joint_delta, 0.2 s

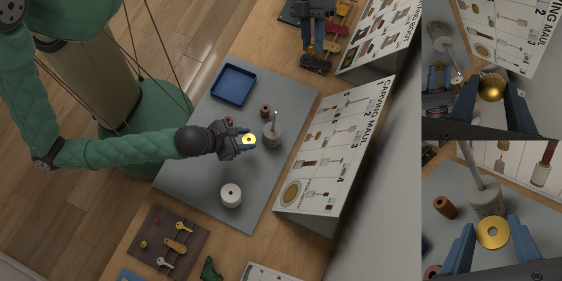R joints -2 21 -13 123 -139 66 -22, 640 -134 115, 54 56 -63, 72 -69 -1, 41. L joints 46 44 -47 122 -115 68 124, 717 79 351, 37 -60 -71, 75 -25 61, 31. Torso joints 858. Camera 808 -527 1213, -23 29 -93, 89 45 -8

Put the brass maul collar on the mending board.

R474502498470499453476490 L500500500500500500500469
